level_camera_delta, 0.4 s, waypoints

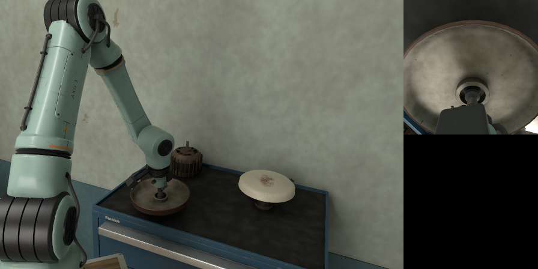R -84 533 882, 8 98 16, 82 3 -58, 0. Camera 567, 3 34 94, 100 -8 0

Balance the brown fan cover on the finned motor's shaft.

R520382577515497494500
